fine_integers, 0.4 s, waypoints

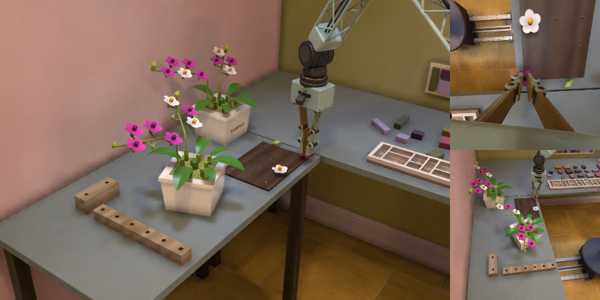R 779 -388 42, 0 0 -100, 98 -19 0, 11. Camera 65 1077 921, 51 -71 -49, -81 -59 1
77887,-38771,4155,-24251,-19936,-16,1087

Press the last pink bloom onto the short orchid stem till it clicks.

77934,-38746,5103,-24254,-19940,-17,0
